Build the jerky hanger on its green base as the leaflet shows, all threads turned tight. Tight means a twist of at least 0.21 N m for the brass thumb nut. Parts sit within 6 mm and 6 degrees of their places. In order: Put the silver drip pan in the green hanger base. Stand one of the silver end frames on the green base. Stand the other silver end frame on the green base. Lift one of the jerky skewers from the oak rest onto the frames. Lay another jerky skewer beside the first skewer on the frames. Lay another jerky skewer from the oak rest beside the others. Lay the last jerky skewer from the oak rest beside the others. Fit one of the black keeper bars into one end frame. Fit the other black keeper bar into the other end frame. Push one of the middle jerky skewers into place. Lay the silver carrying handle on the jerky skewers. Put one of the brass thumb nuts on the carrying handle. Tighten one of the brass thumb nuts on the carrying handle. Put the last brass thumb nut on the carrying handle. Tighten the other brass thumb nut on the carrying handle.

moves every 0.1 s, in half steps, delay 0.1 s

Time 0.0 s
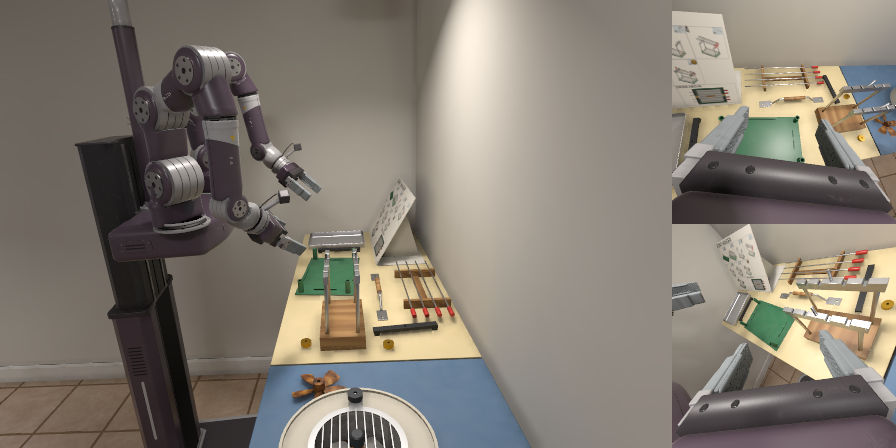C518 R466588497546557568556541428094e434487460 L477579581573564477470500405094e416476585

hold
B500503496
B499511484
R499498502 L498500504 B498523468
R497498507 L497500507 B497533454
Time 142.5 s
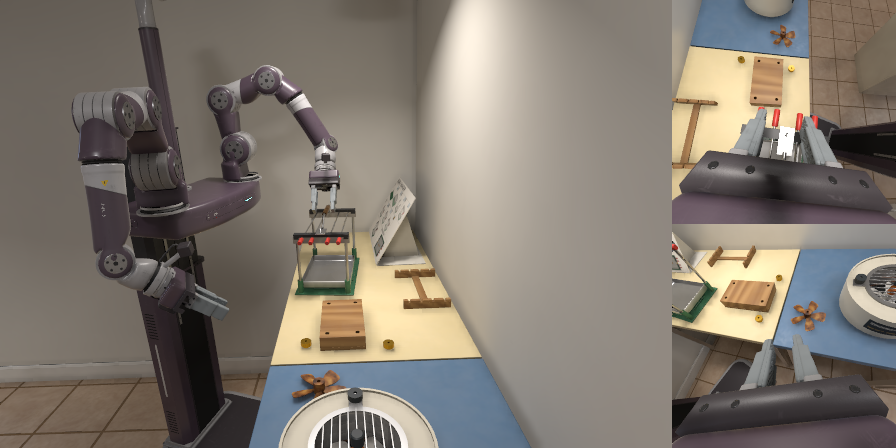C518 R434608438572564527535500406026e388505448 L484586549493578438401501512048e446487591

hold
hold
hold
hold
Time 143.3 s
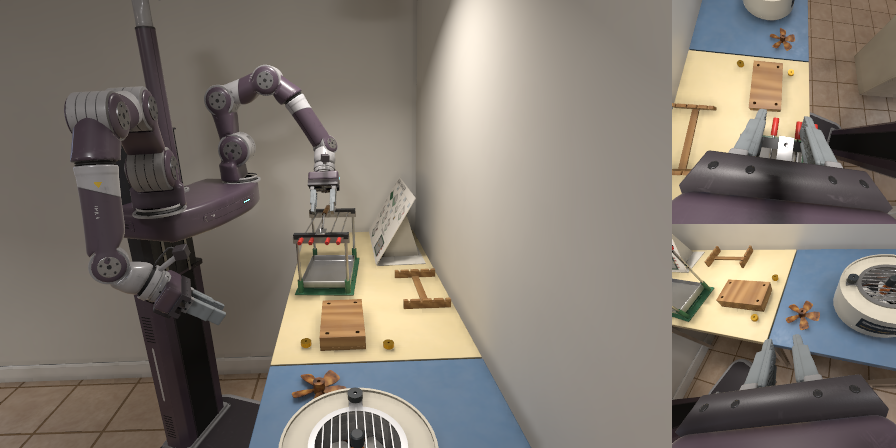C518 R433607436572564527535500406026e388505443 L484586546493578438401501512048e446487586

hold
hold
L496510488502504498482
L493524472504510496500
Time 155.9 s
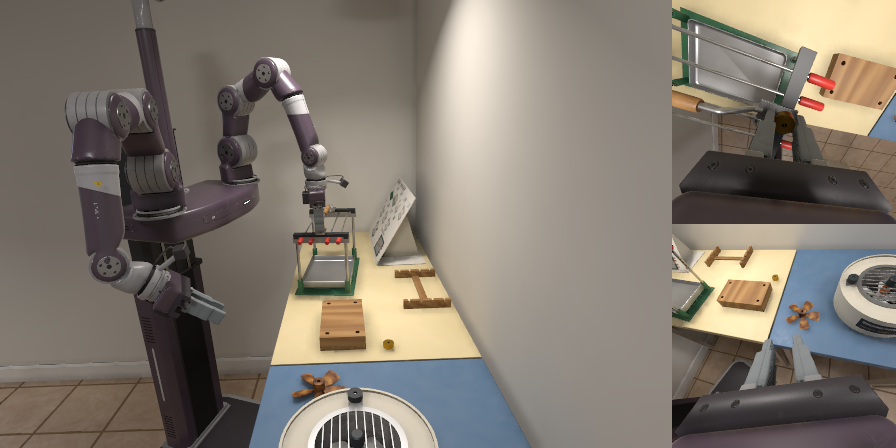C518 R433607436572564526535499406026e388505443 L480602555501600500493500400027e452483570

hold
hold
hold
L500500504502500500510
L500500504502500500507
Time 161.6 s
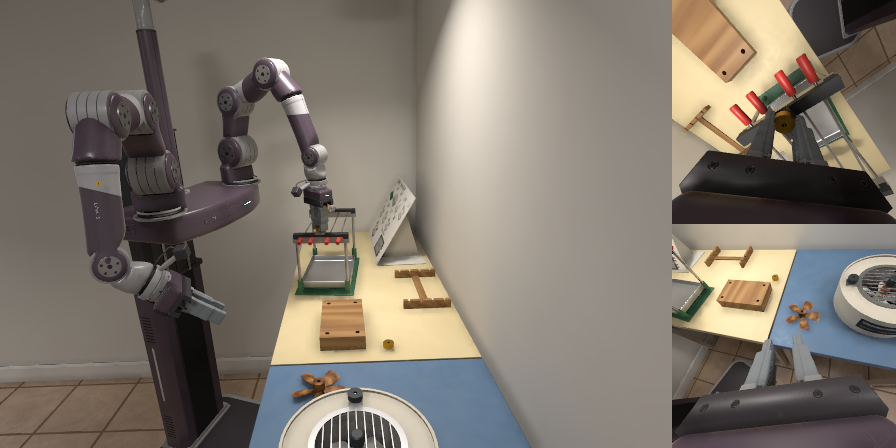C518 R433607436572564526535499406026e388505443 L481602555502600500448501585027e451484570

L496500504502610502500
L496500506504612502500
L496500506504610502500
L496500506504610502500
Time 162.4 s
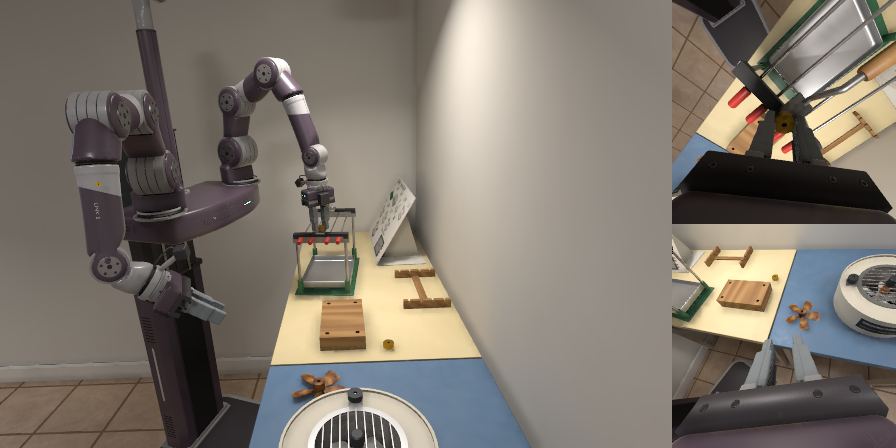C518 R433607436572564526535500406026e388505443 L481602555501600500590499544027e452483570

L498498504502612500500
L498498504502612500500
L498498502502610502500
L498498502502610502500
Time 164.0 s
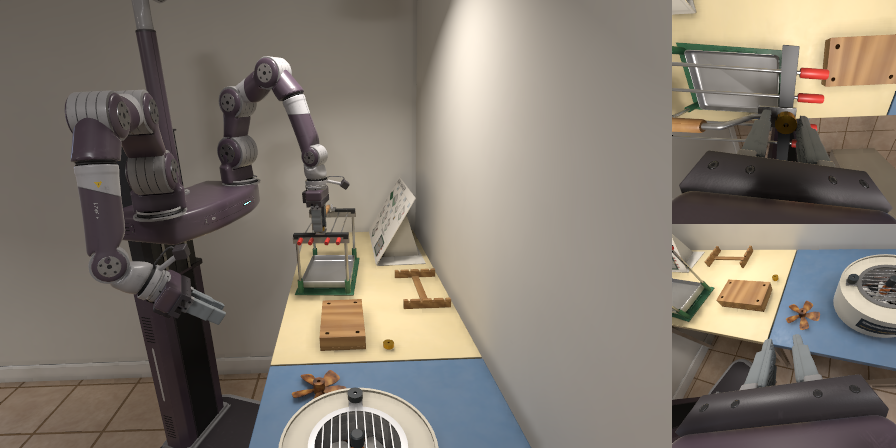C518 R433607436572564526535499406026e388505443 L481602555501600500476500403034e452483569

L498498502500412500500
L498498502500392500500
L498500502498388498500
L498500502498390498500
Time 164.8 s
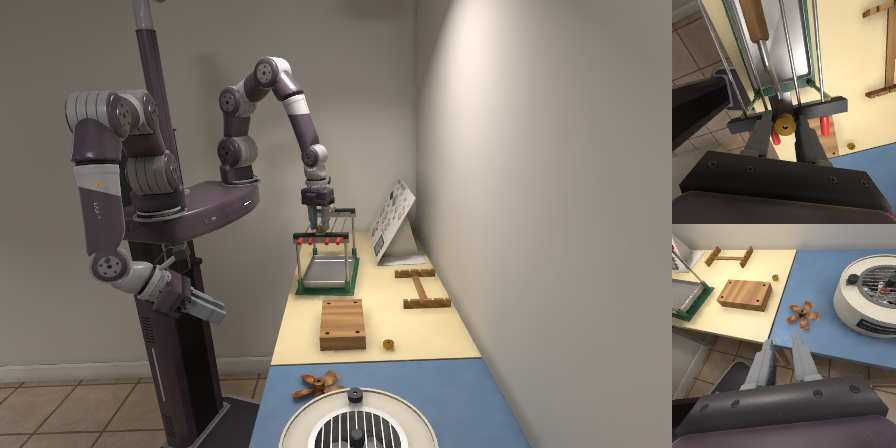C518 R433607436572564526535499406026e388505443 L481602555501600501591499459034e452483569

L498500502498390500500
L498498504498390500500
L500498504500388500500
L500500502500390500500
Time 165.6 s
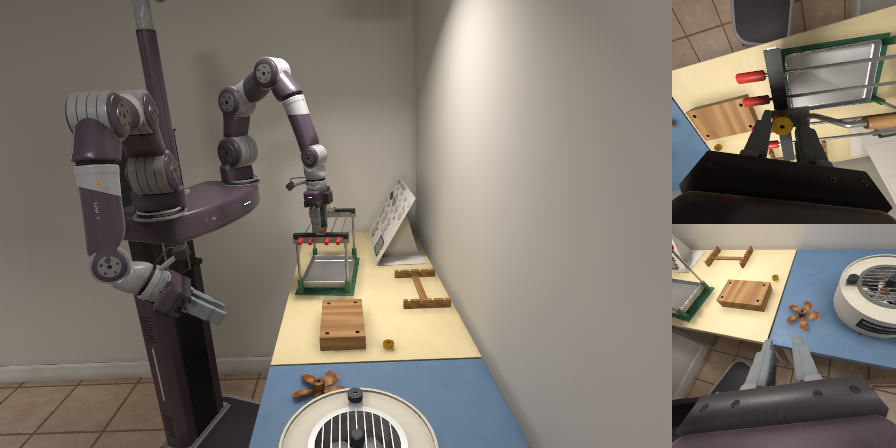C518 R433607436572564526535499406026e388505443 L481602555502600501533499594034e452483569

L498500504500390498500
L500498502500390498500
L500498502498390500500
L498498502498390500500
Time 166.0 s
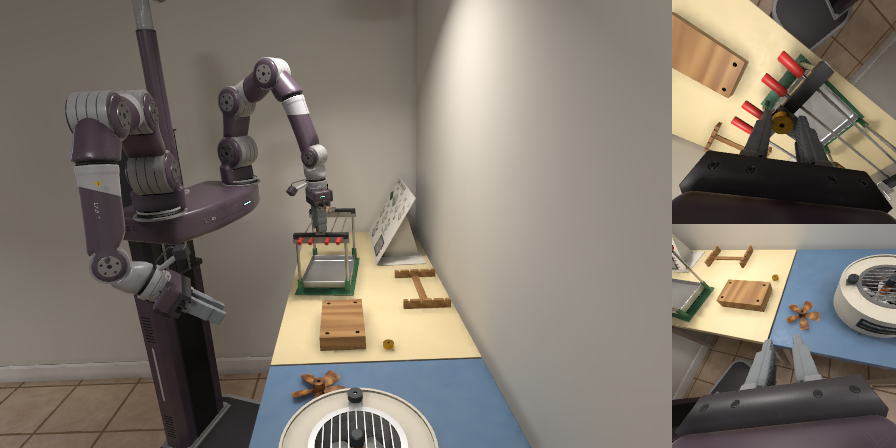C518 R433607436572564526535499406026e388505443 L481603555501600501452499588034e452483569

L498500502498388498500
L500500502498390498500
L498498502500390498500
L498498502500390500500
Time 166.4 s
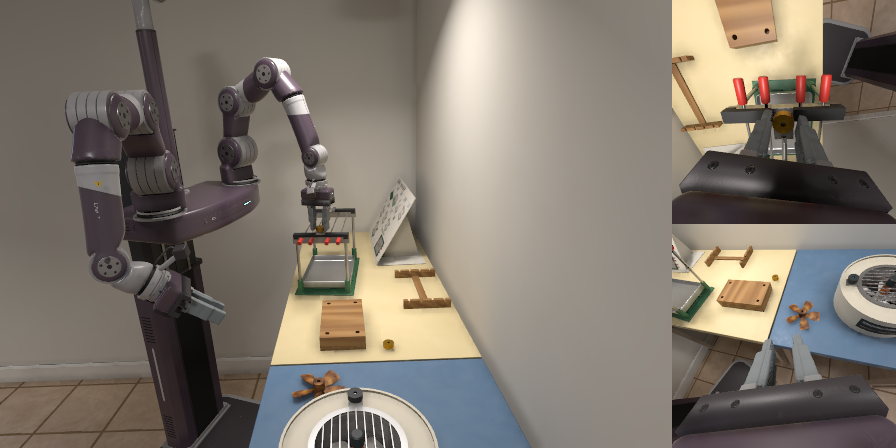C518 R433607436572564526535499406026e388505443 L481603555501600501403501524034e452483570

L498498502498388498500
L500500504498388498500
L500500504500398498500
L498498502500436500500
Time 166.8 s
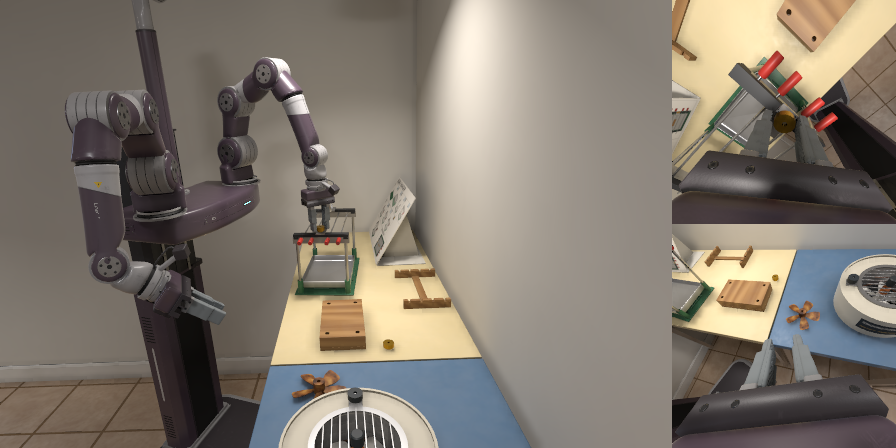C518 R433607436572564526535499406026e388505443 L481603555501600500417501445034e452483570

L498498502500476500500
hold
L500500502500502500466
hold
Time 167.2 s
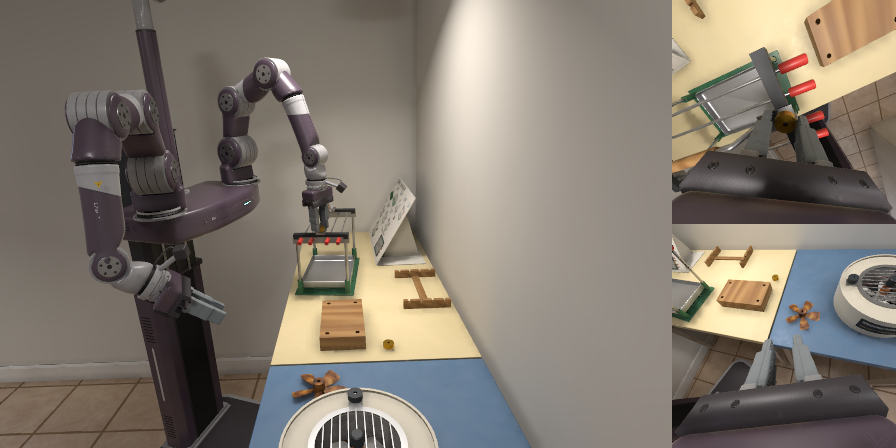C518 R433607436572564526535499406026e388505443 L481602555501600501437501423034e452484570

hold
hold
L500498502498508500500
L500498502500546500500
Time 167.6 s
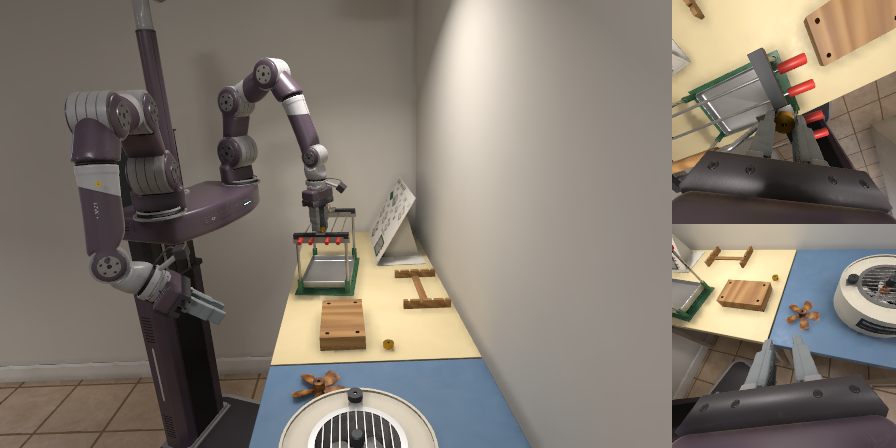C518 R433607436572564526535499406026e388505443 L481603555501600501435501424027e452484570

L500498502500586500500
L498500502500606500500
L498500502500610502500
L498498504500612502500
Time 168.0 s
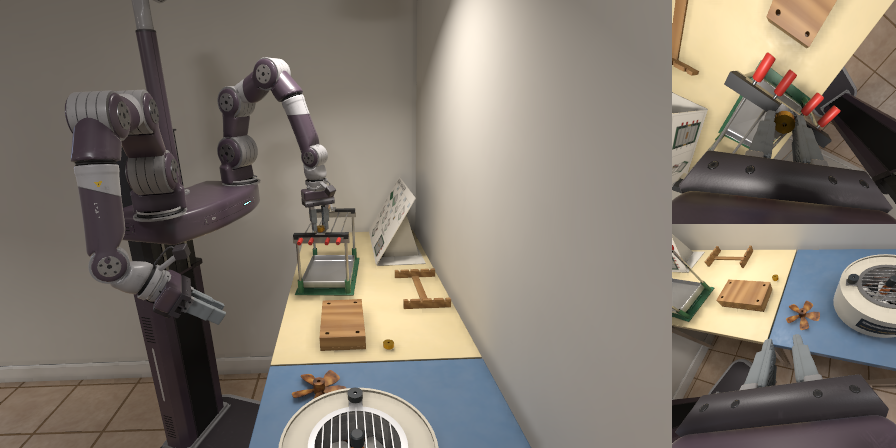C518 R433607436572564526535499406026e388505443 L481603555502600501403502477027e452483569

L498498504500612502500
L498500502502610502500
L496500502502610502500
L496500504502610502500
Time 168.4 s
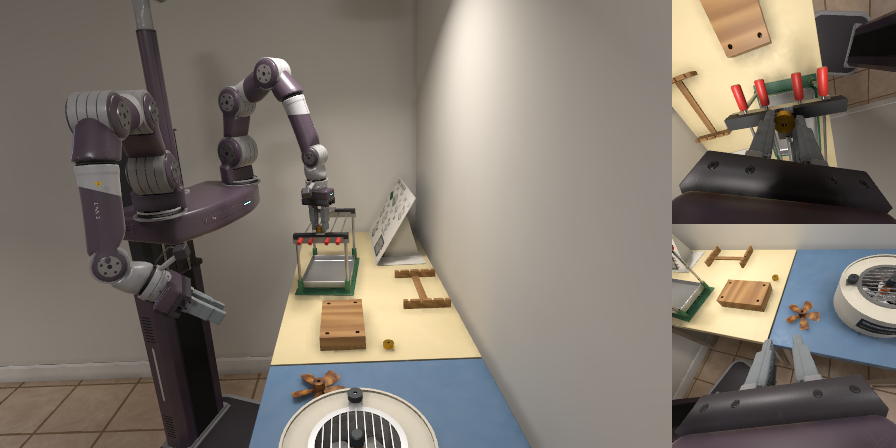C518 R433607436572564526535499406026e388505443 L481603555502600501417501556027e452483569

L496500504502612502500
L496500504502612502500
L496500506502610502500
L496500506504610502500
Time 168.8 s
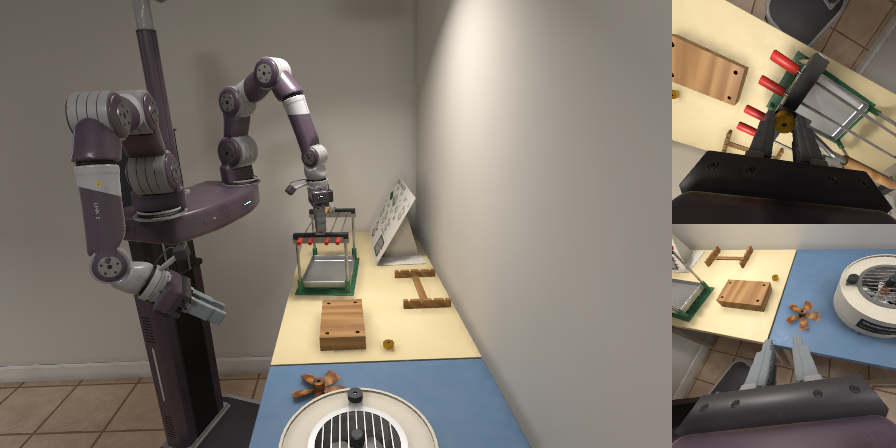C518 R433607436572564526535499406026e388505443 L481603555502600500487501599027e452483569

L494500506504612502500
L494500504504612502500
L496500506504612502500
L496500506504612502500
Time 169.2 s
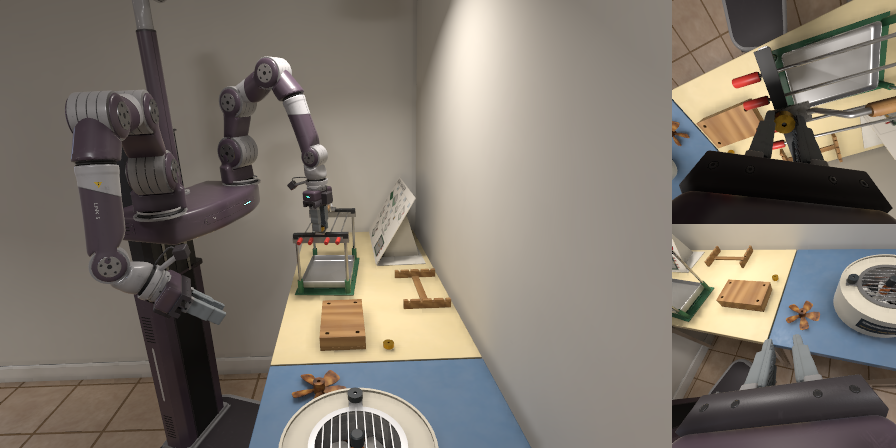C518 R433607436572564526535499406026e388505443 L481603555502600500564499576027e452483569

L496500504502610500500
L498500504502610500500
L498500504502610500500
L498498504502610500500
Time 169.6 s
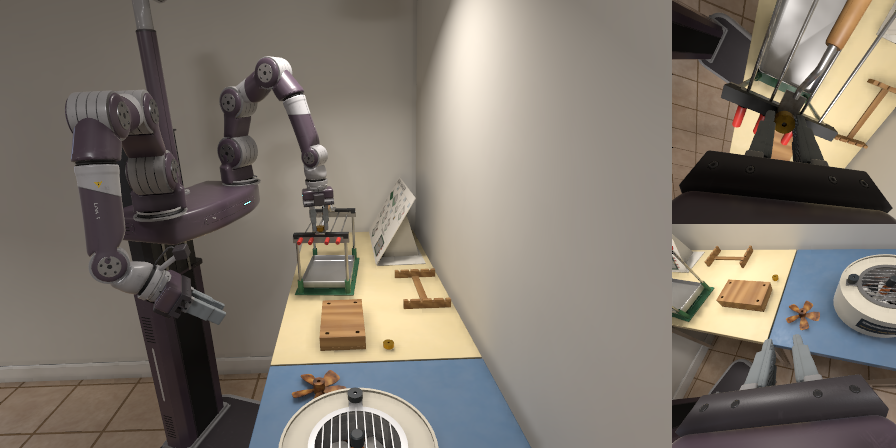C518 R433607436572564526535499406026e388505443 L481603555502600500600498504027e453483569

L498498504502612502500
L498498504502612502500
L498500502500610502500
L498500502500612502500
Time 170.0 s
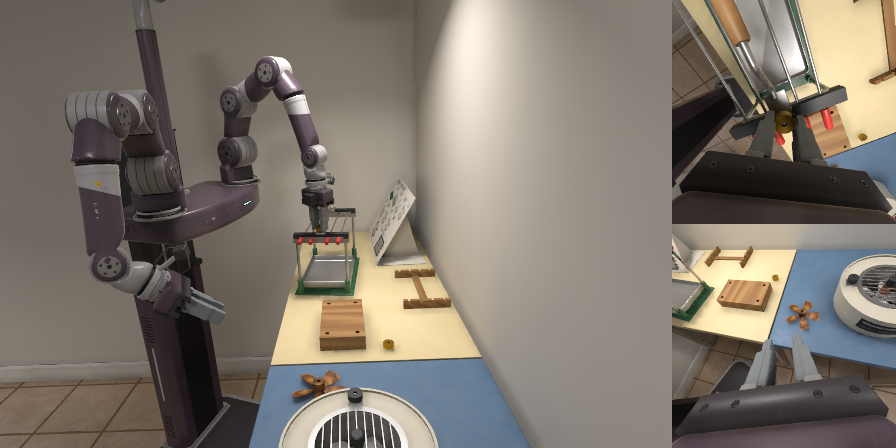C518 R433607436572564526535499406026e388505443 L481603555502600500570499428027e453483569

L500500504502610502500
L500500504502610500500
L500500504502602500500
L500500504502564500500
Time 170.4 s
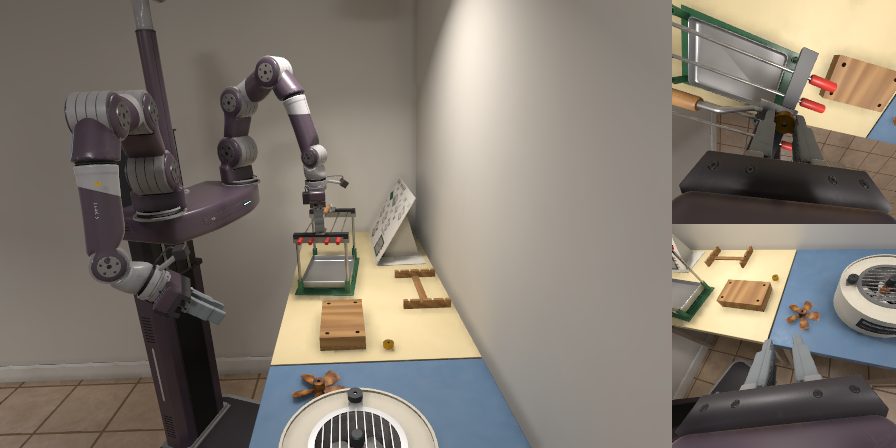C518 R433607436572564526535499406026e388505443 L480603555501600500495500400027e453483569

L500498504500524500500
hold
hold
L500498502502500500510
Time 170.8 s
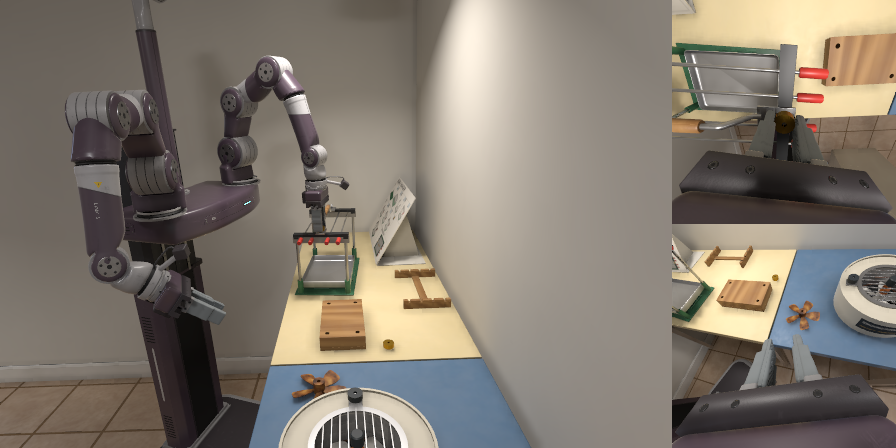C518 R433607436572564526535499406026e388505443 L480603555501600500476500403027e453482569

L500498502502500500507
L500500502500492500500
L500500502500456500500
L498500504500418500500
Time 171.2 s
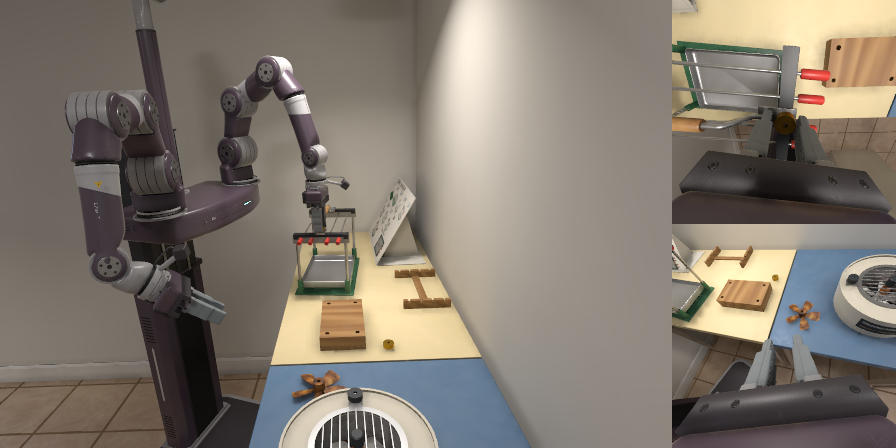C518 R433607436572564526535499406026e388505443 L481603555501600500482501402034e453483569

L498498504498398500500
L498498502498394498500
L498498502500396498500
L498500502500398500500
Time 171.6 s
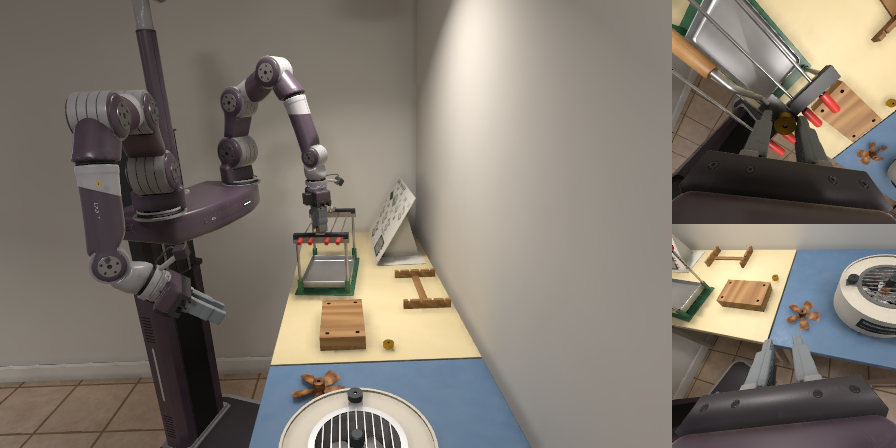C518 R433607436572564526535499406026e388505443 L481603555502600500554499416034e453483569

L500500502498398500500
L500500504498396500500
L500498504500396498500
L498498502500396498500
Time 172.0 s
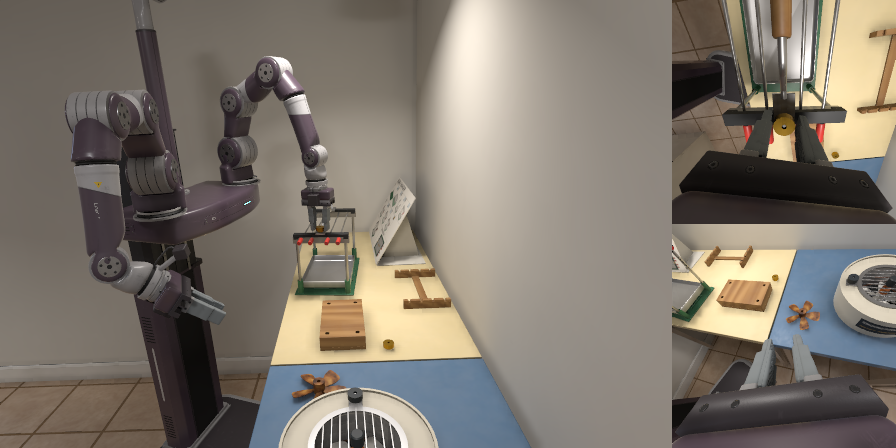C518 R433607436572564526535499406026e388505443 L481603555501600500597499477034e453483569

L498498502498396500500
L498500502498398500500
L498500502500396500500
L500498502500396500500
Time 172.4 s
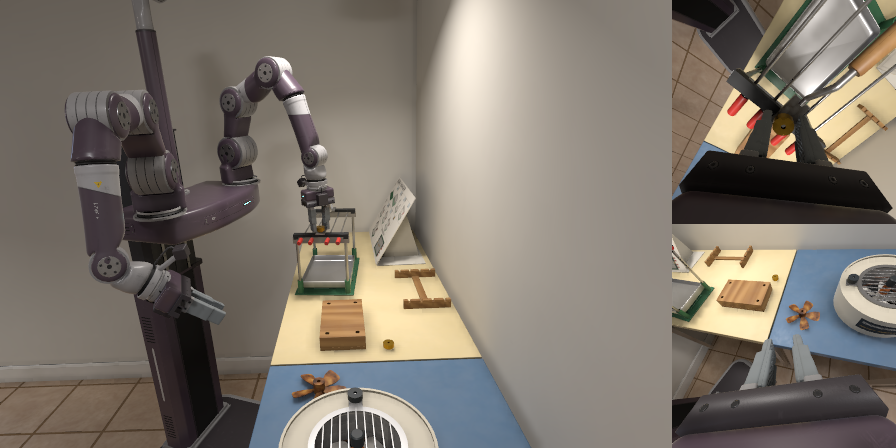C518 R433607436572564526535499406026e388505443 L481603555502600501585498552034e453483569

L500498502498398498500
L500498502498398498500
L498500502498396498500
L498500504498396500500
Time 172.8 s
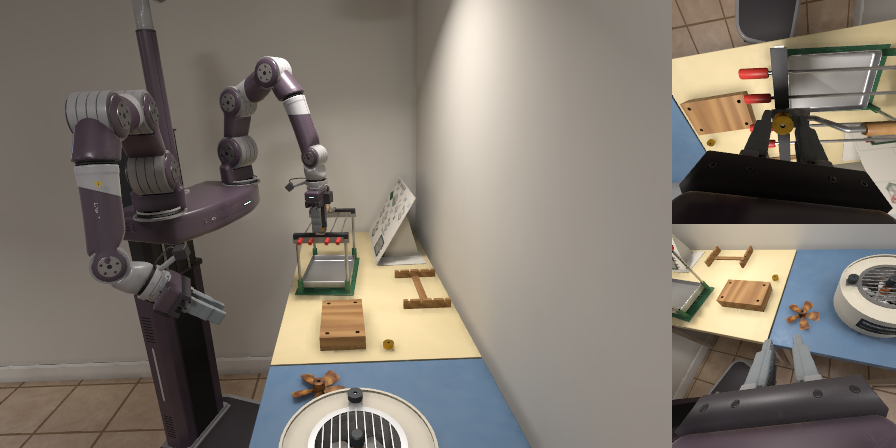C518 R433607436572564526535499406026e388505443 L481603555502600501525499597034e453483569

L498498504498396500500
L500498502500396500500
L498500502500398498500
L498500502498398498500
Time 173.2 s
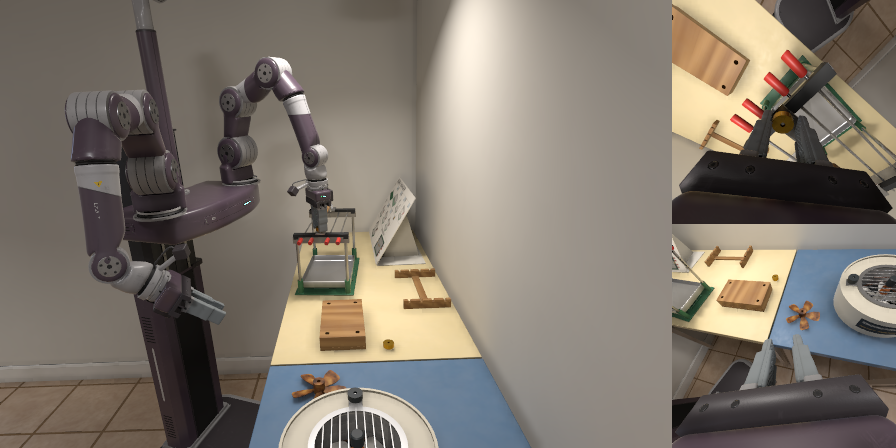C518 R433607436572564526535499406026e388505443 L481603555501600501449499586034e453483569

L498498502498396498500
L500498502498396500500
L498498502498396500500
L498500502500398498500
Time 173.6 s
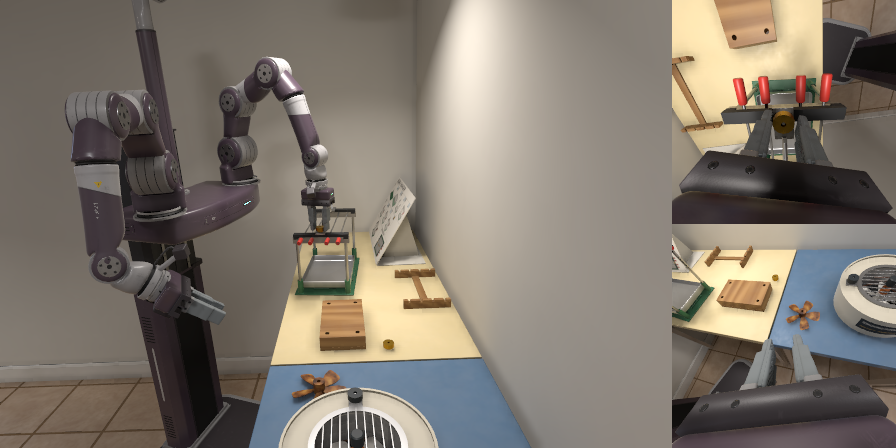C518 R433607436572564526535499406026e388505443 L481603555501600501403501525034e453483569

L500500502500398498500
L500498502498396498500
L498498502498396498500
L498498504500404500500
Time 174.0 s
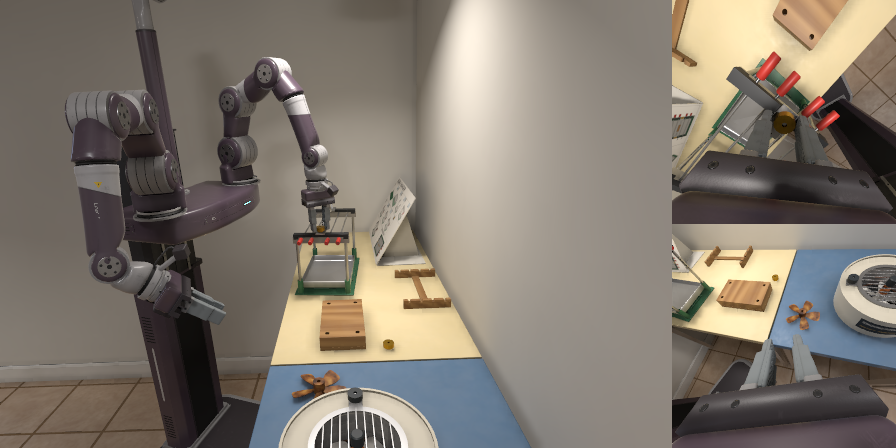C518 R433607436572564526535499406026e388505443 L481603555501600500413501450034e452483569

L498498504500440500500
L500500502
hold
L498500502500500500466
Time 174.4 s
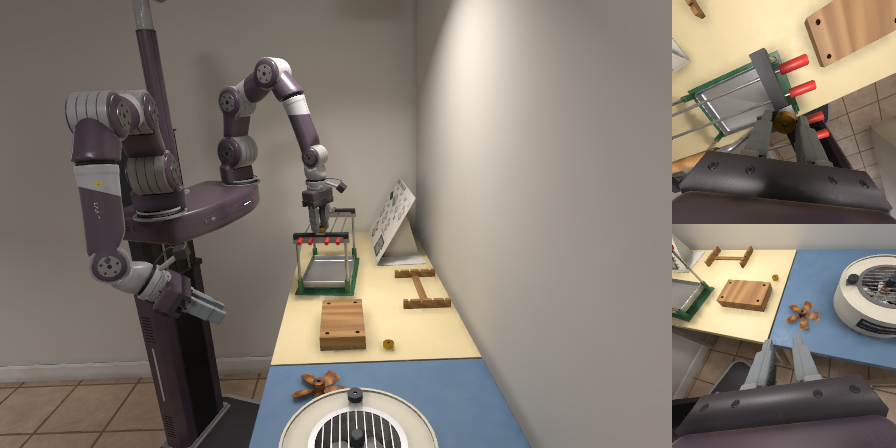C518 R433607436572564526535499406026e388505443 L481603555501600501437501422034e452483569

L498498502
hold
hold
L498498502500508500500
L498498502500546500500
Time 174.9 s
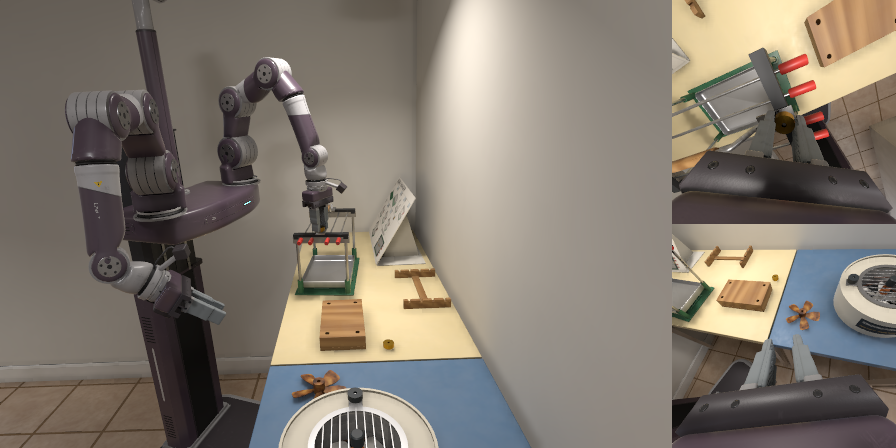C518 R433607436572564526535499406026e388505443 L481603555501600501437501422027e452483569

L498498504500588500500
L498498504500608502500
L498498504500610502500
L498498502500612502500
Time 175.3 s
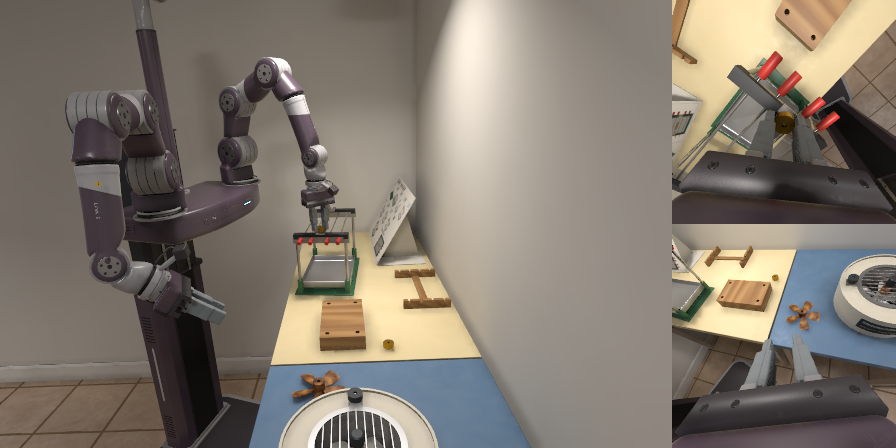C518 R433607436572564526535499406026e388505443 L481603555501600501406501466027e452483569

L498498502502610502500
L498498502502610502500
L498498502502610502500
L498498504502610502500
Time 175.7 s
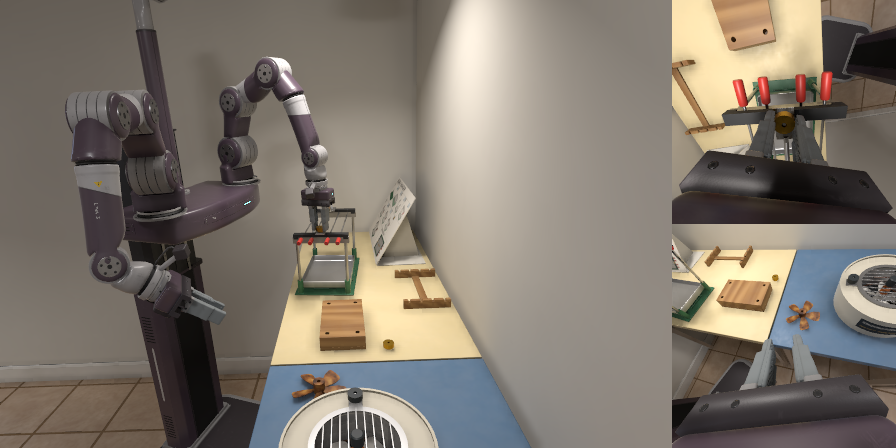C518 R433607436572564526535499406026e388505443 L481603555502600501412501547027e453483569

L496498504502612502500
L496498504502612502500
L496498504502610502500
L496498504502612502500
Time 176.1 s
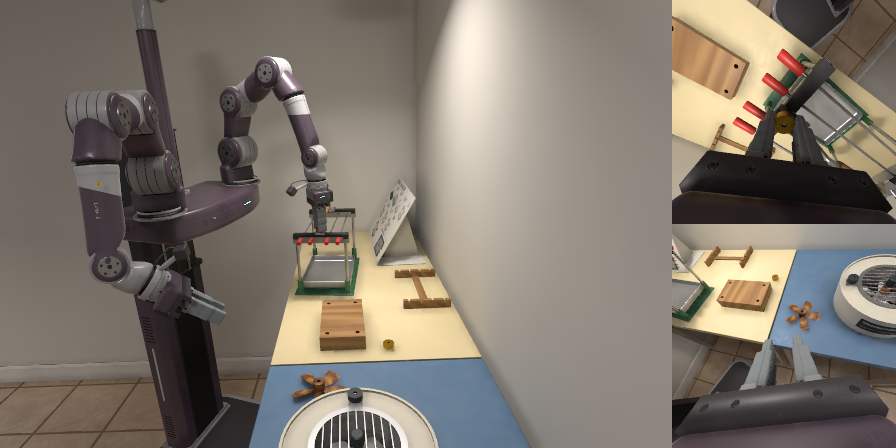C518 R433607436572564526535499406026e388505443 L481603555502600500475500597027e453483569

L496498504504610502500
L496500506504612502500
L498500506504610502500
L498500506502612500500
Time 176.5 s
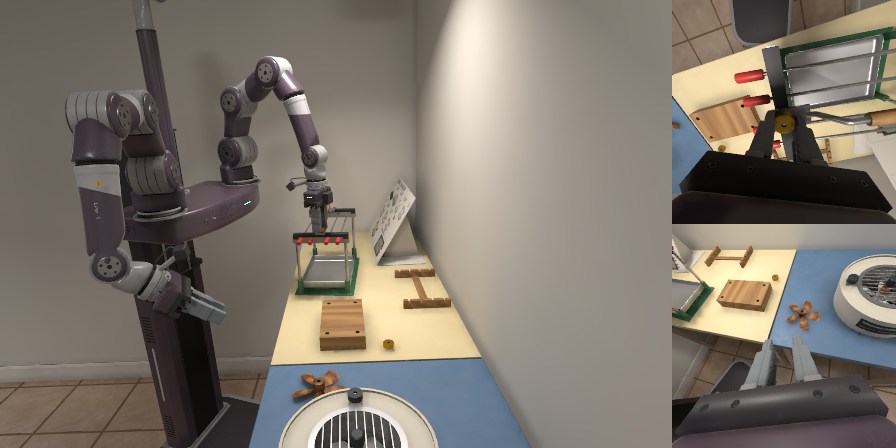C518 R433607436572564526535499406026e388505443 L481603555502600500555499584027e453483569

L498500504502612500500
L496498504502610500500
L498498504502610500500
L498498504502610500500
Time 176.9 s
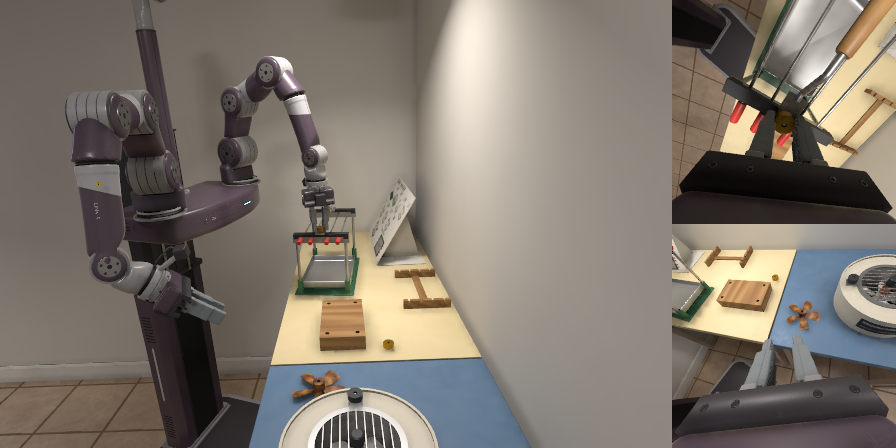C518 R433607436572564526535499406026e388505443 L481603555502600500599498515027e454483569

L498498502502612502500
L498498502502610502500
L498500502500610502500
L498500504500612502500
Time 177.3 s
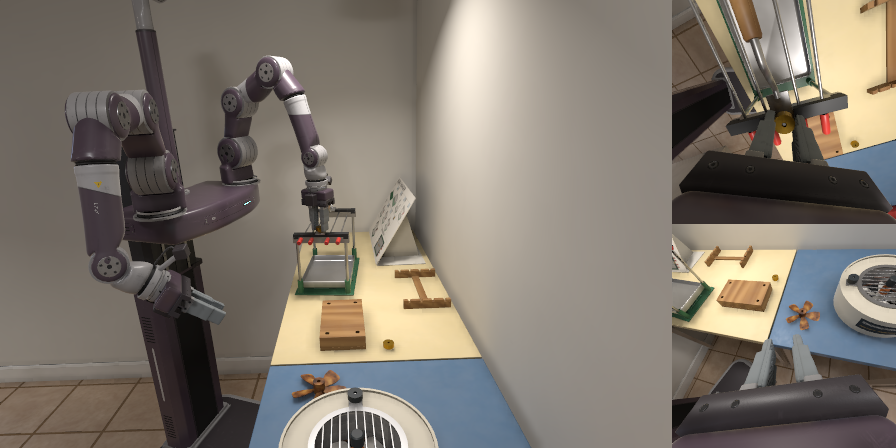C518 R433607436572564526535499406026e388505443 L481603555502600500578499437027e454483568

L500500504502612500500
L500500504502612500500
L500500504502602500500
L500498504502564500500
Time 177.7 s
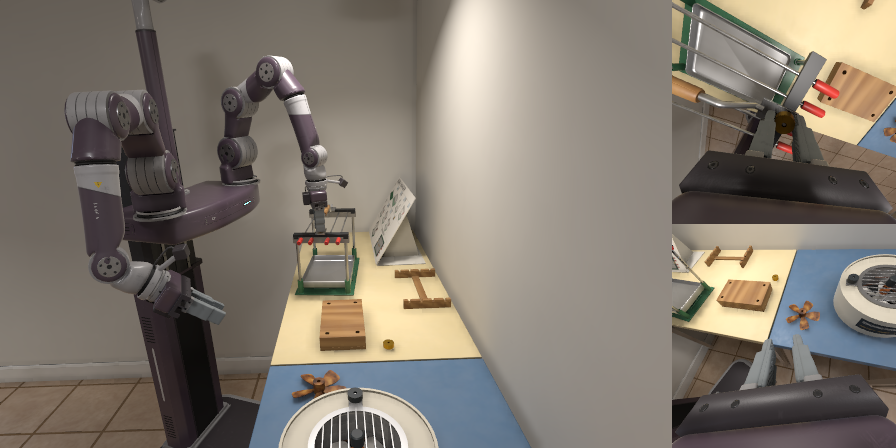C518 R433607436572564526535499406026e388505443 L481603555501600500506500400027e454482568

L500498504502524500500
hold
L500498504500500500500
hold
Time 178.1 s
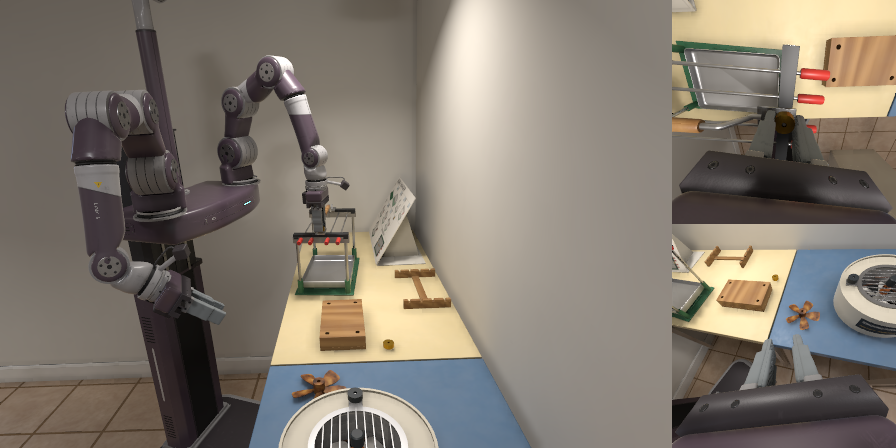C518 R433607436572564526535499406026e388505443 L481603555501600500477500403027e454482568

hold
L500498502502500500510
L500498502502500500507
hold
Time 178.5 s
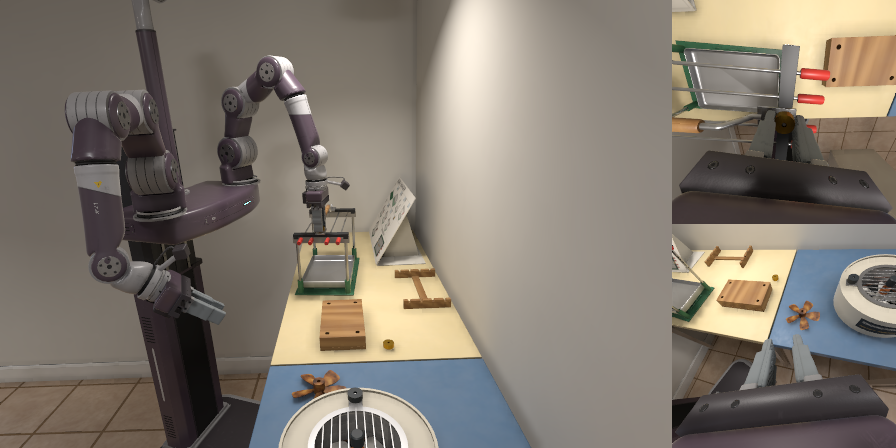C518 R433607436572564526535499406026e388505443 L481603555501600500477500403027e454482568

L498500504
L498500504500492500500
L498500502498454500500
L498498502498414498500
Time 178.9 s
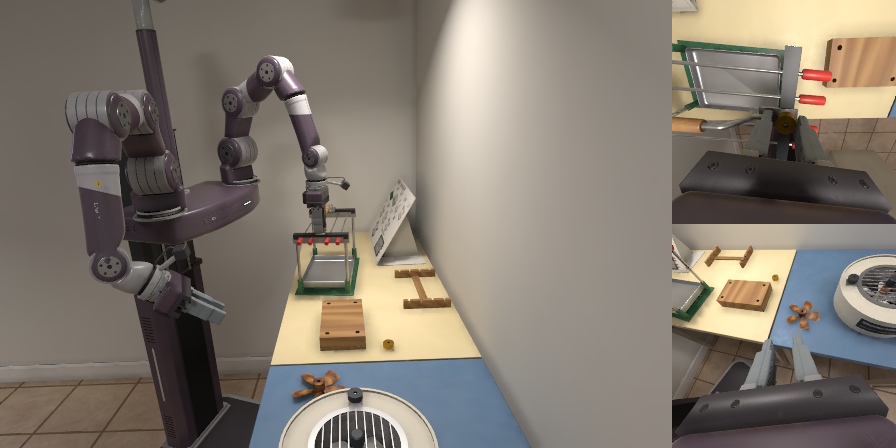C518 R433607436572564526535499406026e388505443 L481603555501600501479501402034e454482568

L498498502500394498500
L498498502500390500500
L500498502498388500500
L500498504498390498500
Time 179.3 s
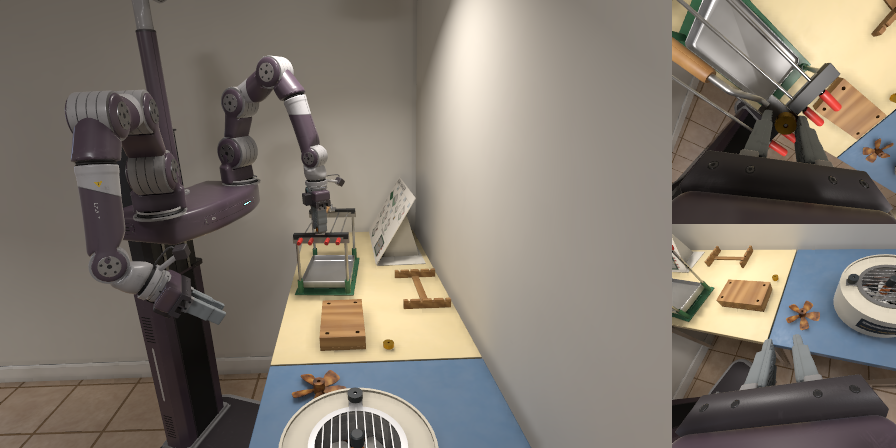C518 R433607436572564526535499406026e388505443 L481603555501600501540500409034e454482568

L498500504500390498500
L498500502500390500500
L498500502498390500500
L498498502498388498500
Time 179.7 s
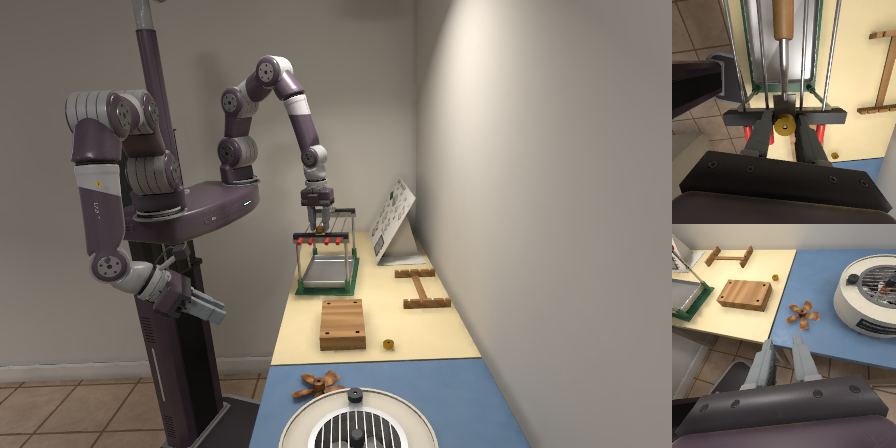C518 R433607436572564526535499406026e388505443 L481603555502600501598499478034e454482568

L500498502500390498500
L500500502500390500500
L498500502498388500500
L498498502498388500500
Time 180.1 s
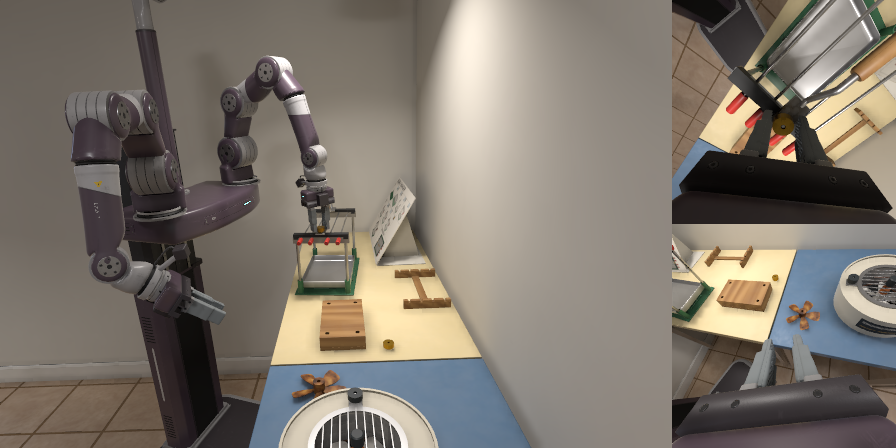C518 R433607436572564526535499406026e388505443 L481603555502600501582498557034e453483568

L498498504498390498500
L498498504498390498500
L498498502498390500500
L500500502498390500500
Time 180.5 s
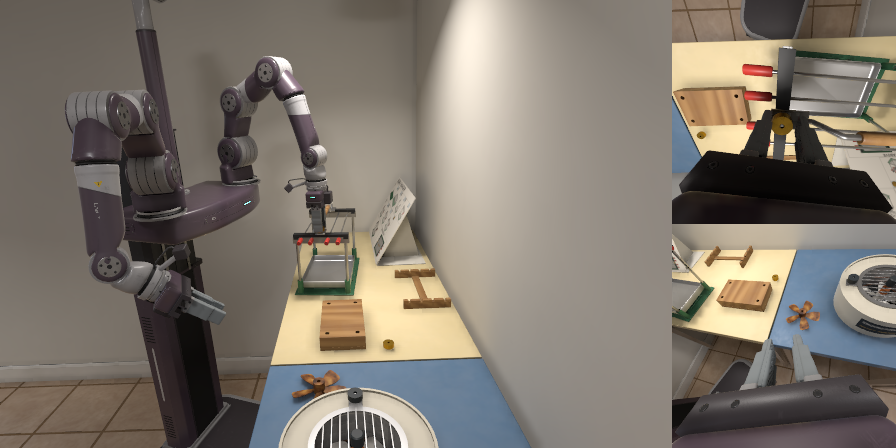C518 R433607436572564526535499406026e388505443 L481603555502600501512499599034e453483569

L500500502500388500500
L498498502500388498500
L498498502498390498500
L498498502498392498500
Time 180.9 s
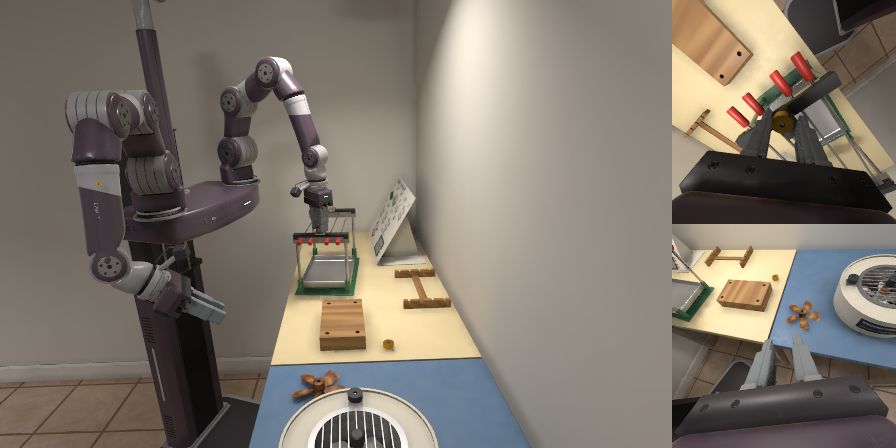C518 R433607436572564526535499406026e388505443 L481603555501600501443499582034e453483569

L500500502498390498500
L500500502498390498500
L500498502498388500500
L498498502500388500500
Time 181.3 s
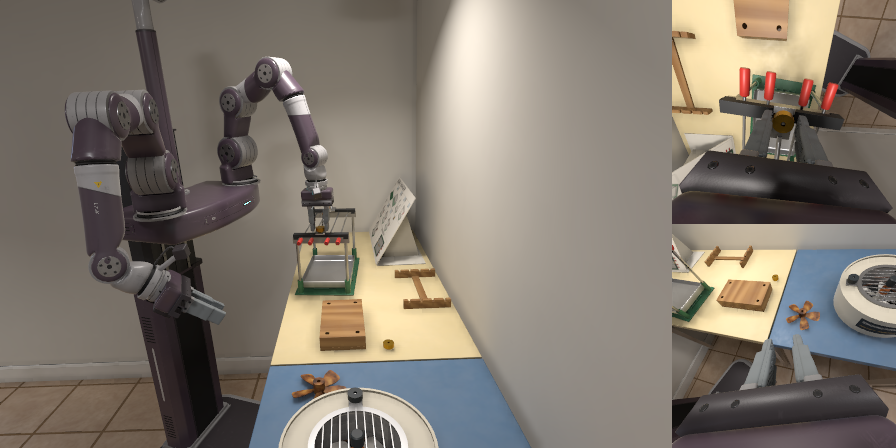C518 R433607436572564526535499406026e388505443 L481603555501600501400501504034e453483569

L498500504500390498500
L498500504500398498500
L498498502498434500500
hold
